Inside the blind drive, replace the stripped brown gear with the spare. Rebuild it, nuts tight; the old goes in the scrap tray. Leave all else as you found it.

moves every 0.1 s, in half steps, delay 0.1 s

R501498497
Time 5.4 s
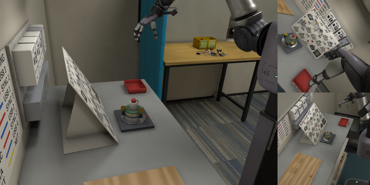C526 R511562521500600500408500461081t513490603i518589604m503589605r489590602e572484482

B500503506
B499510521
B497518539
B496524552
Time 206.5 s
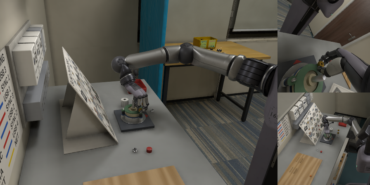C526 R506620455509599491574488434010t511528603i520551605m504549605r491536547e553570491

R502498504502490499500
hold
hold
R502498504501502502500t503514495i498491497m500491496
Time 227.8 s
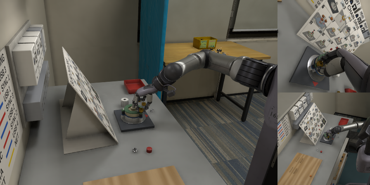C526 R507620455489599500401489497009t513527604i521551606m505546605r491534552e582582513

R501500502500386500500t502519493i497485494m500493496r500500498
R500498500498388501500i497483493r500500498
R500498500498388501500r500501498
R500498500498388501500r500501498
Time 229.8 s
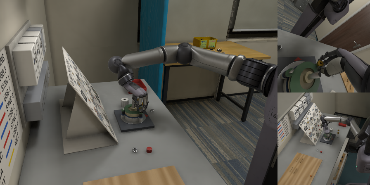C526 R506619454509599492581488443007t512529604i522551606m504544604r491537546e551569489

hold
Rt506519493m500496498
hold
R504502507i492482491
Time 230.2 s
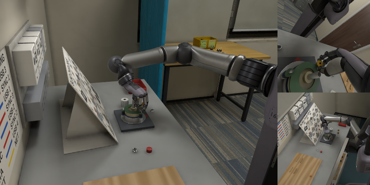C526 R506619454509599492581488443006t512528604i525549606m505544603r491537546e551569489

R504506507
hold
R503506505i498483493m501498500
Ri500483494m501501502
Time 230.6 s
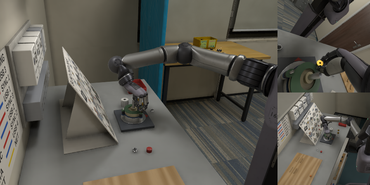C526 R506619455509599492581488443006t515528605i517553606m504541601r491537546e551569489

Rt502519492i500481492m501502502
Ri498480492
Rt502515495i496483494
Rt502505499i496494499m500499500
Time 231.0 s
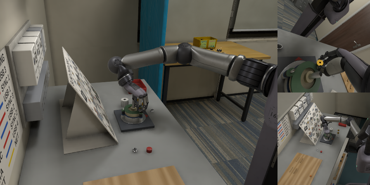C526 R506619455509599492581488443006t513529604i523552606m505543603r491537546e551570489

R504500504502504499500t502499500i498501500m500498498
R504498504502526499500t502497500i499502500m500500499
R505492506502552499500t501496500i499503499m500502499
R507488505501580497500t501495500i499504499m500504500
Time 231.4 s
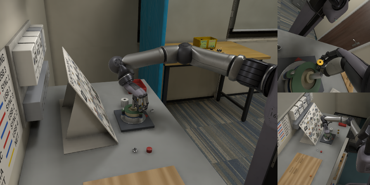C526 R506619455508599492577489437009t514528604i520556607m505543602r491537546e552570490

R506484504499598498500t500490501i500506499m500514502r500498503
R504486500499610498500t499492500i500503499m500513502r500499504
R505490497499614498500t498496500m500510502r500499504
R505496497499616498500i500499500m500505501r500499505
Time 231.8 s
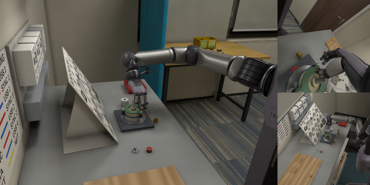C526 R506617456503599489529489405026t514519604i520560605m505555604r491535550e563575502

R504498498498614501500t499501500i500499500r500499504e598546551
R504498498498614501500m500501501r500499504
R504498498500614500500
R504502498500616500500
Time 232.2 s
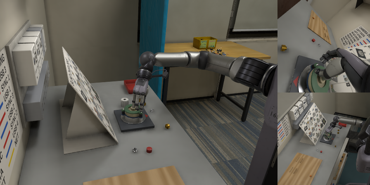C526 R507617456495599490463489408027t513520604i520559605m505559605r491534554e580583512

R503506496498614501500
R502510495498604501500
R502510495497590504500
R500506496499562503500
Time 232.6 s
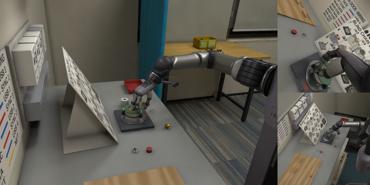C526 R507619456490599495414489450027t513520604i520559605m505558605r491534555e590583515

hold
hold
R499500498500502500500
hold
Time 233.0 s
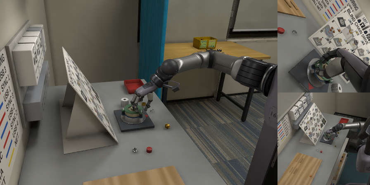C526 R507619455488599497406488468027t513520604i520559605m505558605r491534555e589583515

hold
R500496496500498500500t499503500i500497500m500496500
R502494495498496501500t499505500i500495500m500495500
R502494495498494501500m500495500
Rt500504500i500495500m500495500
R501498497500496500500t500504500i500495500m500495500
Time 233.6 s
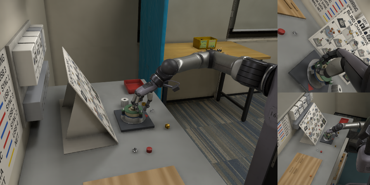C526 R507619455488599496407487467019t512524604i520555605m505554605r491534555e590583515

R501500497500494500500t500504500i500495500m500495500
R501500497500478500500t500504500i500495500m500494500
R500500500500456500500t500504500i500495500m500494500
R500500500502430499500t500504500i500495500m500494500
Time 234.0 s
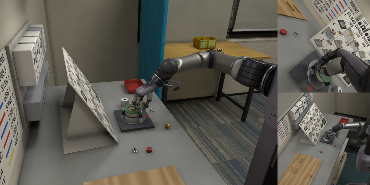C526 R507619455488599495408487462008t513528604i520550605m505548606r491534555e590583515

R498500501500408500500t500504500i500494500e481506494
R497498499500394500500t500504500i500495500
R497496499498386501500t500505500
R497496499498384501500t500503500m500499499
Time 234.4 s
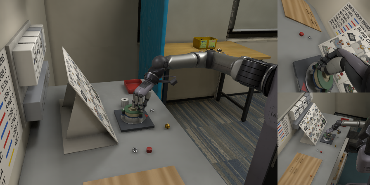C526 R507619455493599491436489424000t513533604i520544606m505542606r491534555e587583514

R498496496496382502500t501508497i498494498m500494498r500500499
R498496496498384501500t502515493i497491496m499491495r500500498
R498496496498384501500t501512495i498493497m499493497
R498498496500384500500t500505498i500498499m500497498r500500498
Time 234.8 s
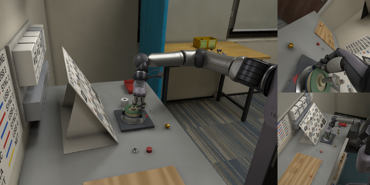C526 R507619455500599487500487401000t513536604i519539605m505540605r491534554e573580508

R497498495500384500500m501498499r500500498
R499500494500396500500r500501498
R500500496500414500500
R503498496502446499500
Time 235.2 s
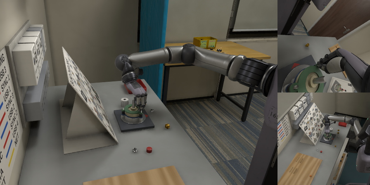C526 R506619455508599489562487423000t513536604i520540605m505539605r491534552e556571495

R504496498503472501500
R504494498
R503494501
R502494499i499498499m500499499
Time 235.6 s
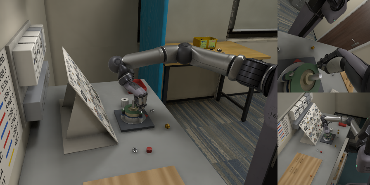C526 R506618455510599492579487440000t513536604i520540605m505539605r491535551e552569489

Rt501507498i498497499m500498499
Rt501508497m500497498
R502498499t501508497i498496498
Rt501509497i498494498r500500499
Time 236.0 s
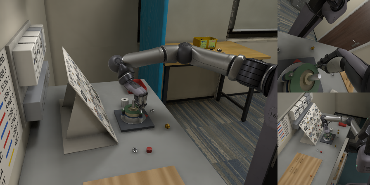C526 R506618455510599492579487440000t513537603i520542605m505540605r491535551e552569489

Rt501510496m500496497
Rt501511496i498493497m500495497r500500498
Rt502512495
R503498501i498492497m499494497
Rt502513494r500501499
Rt502514493i497491496m499493496r500501499
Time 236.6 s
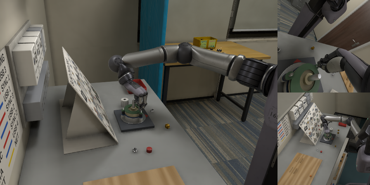C526 R506618455510599492579487440000t513539603i520542605m505540604r491535549e552569489

hold
Rt502515493i497491496m499493496r500500499
Rt502516492i497490495r500500499
R501492497
R502482499
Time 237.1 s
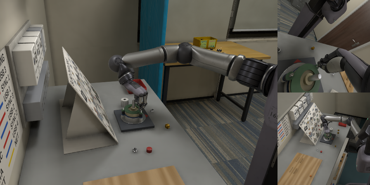C526 R507618455510599492579487440000t513539603i519542605m506539604r491536548e552569490

R502468499500502500500i498489495
R504456503500508500500
R506450517500520500500r500501499
R511450544500538500500
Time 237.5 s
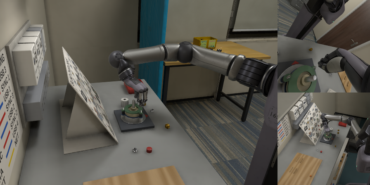C526 R507612455510599492577487438000t513539603i518543605m506539604r491536547e552569490

R518460576500556500500
R526476608500570500500
R529490627499576498500
R531498637499578498500
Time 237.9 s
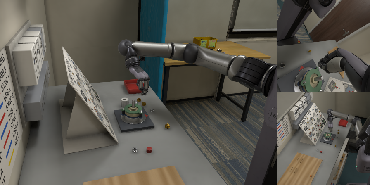C526 R509606469506599489552488416000t513539603i518543605m506539604r491537547e562572500

R531500637500580500500
R530502635502580499500e585552540
R528512625502578499500e578544530
R523530603502572499500
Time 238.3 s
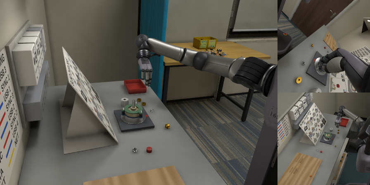C526 R514606493501599487508487401000t513539603i518543605m506539604r491537547e578584510

R517550574500564500500
R511570544500556500500
R507584523500548500500
R504592507502542499500
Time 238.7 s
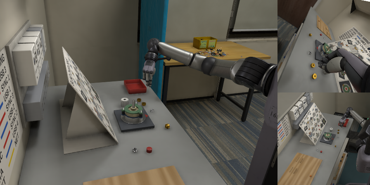C526 R517616505496599487470487406000t513539603i518543605m506539604r491537547e590591513

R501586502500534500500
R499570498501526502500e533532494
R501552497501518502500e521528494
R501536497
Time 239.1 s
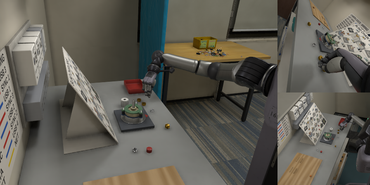C526 R517630506494599489452487413000t513539603i518543605m506539604r491537547e598597513

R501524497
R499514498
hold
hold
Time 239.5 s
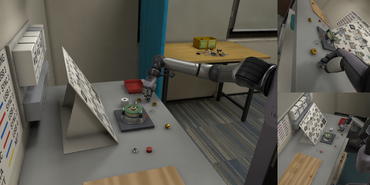C526 R517634506493599489449487415000t513539603i518543605m506539604r491537547e600600513

R501498497
hold
R501490497
R499476498
R499458498
R501444497
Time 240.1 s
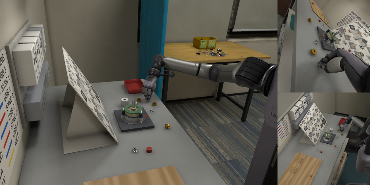C526 R517633506493599489449487415000t513539603i518543605m506539604r491537547e600599513

R501440497
R501446497
R501460497
hold
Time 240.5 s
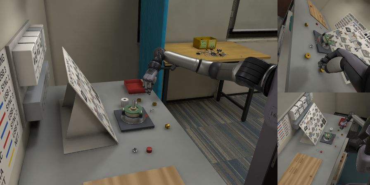C526 R517624506493599489449487415000t513539603i518543605m506539604r491537547e599597514

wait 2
R499498498
hold
Rt502515493i499490496m499495497
Rt501504499i501503501m498492492r500499501
Rt500483504i501520503m498489479r500499503
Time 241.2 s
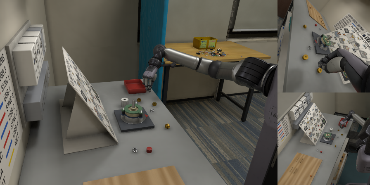C526 R517621506493599489449487415000t513539603i518543606m505539604r491537547e599596514

Rt499467504i497539500m499492466r500499504
Rt497455501i496536499m499496464r500499504
Rt500469499i496525497m501506478r500499505
Rt500478496i496512496m501505491r500499504
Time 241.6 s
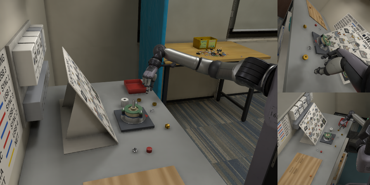C526 R517621506493599489449487415030t512511607i517577608m504531572r492535550e599596514

Ri497506498m501503497r500499504
Rm501501499
hold
hold
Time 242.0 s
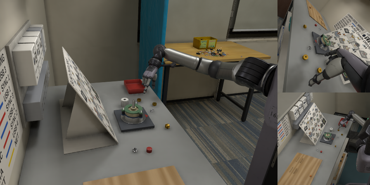C526 R517621506493599489449487415060t512490603i513589604m505536563r492534555e599596514

hold
Re506476508
Re509458513
Re510446515
Re511444512
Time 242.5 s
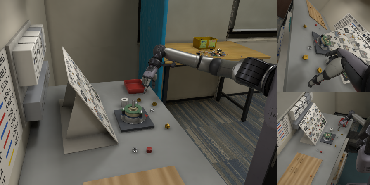C526 R517621506494599489449487415061t512489603i513589604m505536563r492534556e600593515

Re505444511
Re506444508
Re501446506
hold
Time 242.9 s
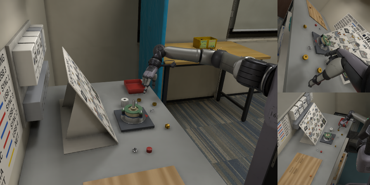C526 R517621506493599489449487415061t512489603i513589604m505536563r492534556e601583517

hold
hold
hold
R501478497499496503500t500506501i500494501
R504456494496490506500t500512501i500489501
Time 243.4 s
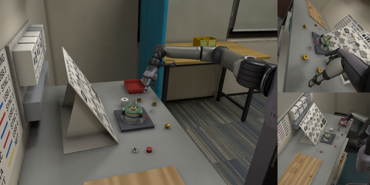C526 R517621506493599489449487415061t512489603i513589604m505536563r492534556e602578518

R509432482496482513500t500515501i500488501
R519426466497472520500t500513500i500487500
R531436437501456533500t500512500i500487500
R544456410505444545500t500513500i500488500
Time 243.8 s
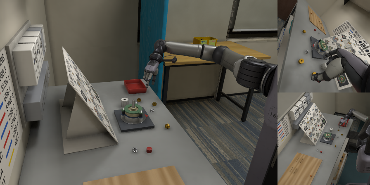C526 R518612504488598486459482411039t512504605i513575605m505536563r492534556e603578518

R555478387507436553500t500505500i500497500
R559492374507434555500t501510499i501492499m500500498r500500498
R561500368507432555500t500502500i500497500m499500500r500500499
R560504366507432555500t500499500i500499500r500500501
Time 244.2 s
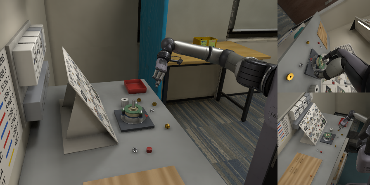C526 R526606487466592482497480402023t512515604i513565605m505536562r492534555e611583517

R560504371507434553500t500507499i500492499m500500499r500500499
R556504377506438551500t500499500i499500500m501500500r500500501
R549506397504446543500t501508499i501492499m501500499r500500499
R537510418504458534500t500497501i500504501m500500501r500500501
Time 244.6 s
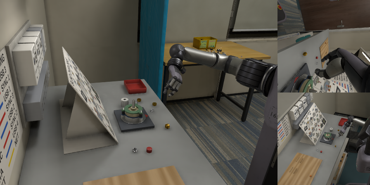C526 R535606464447579469540491409015t513520604i513558605m505536561r492534555e616590516

R522524451501474520500
R511536474
R503546492499496503500t500498500
R500548496
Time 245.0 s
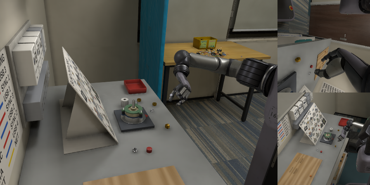C526 R540610454443571459557500418019t513517605i513562606m505536562r492534555e616593515

R499550498
R499548498
R502550499
R501548497
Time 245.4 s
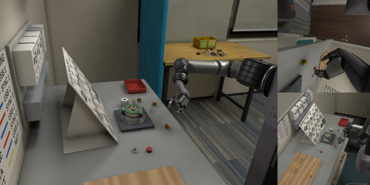C526 R540618453443571459558500418020t513517605i513562606m505536562r492534555e618594514

R501546497e503492501
R499540498e498480505
R499528498e498482505
Re497488504
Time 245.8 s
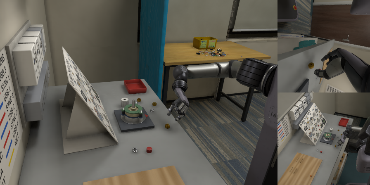C526 R540626453442571459558500418020t513517605i513562606m505536562r492534555e619593515

hold
hold
hold
hold
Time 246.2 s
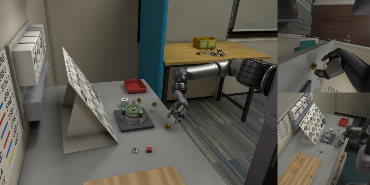C526 R540628453443571459558500418020t513517605i513562606m505536562r492534555e618592515

hold
hold
R499500498
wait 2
R494506492502504499500
R489514488502506499500
R486520485500508500500
R484520486500506500500
R485516488
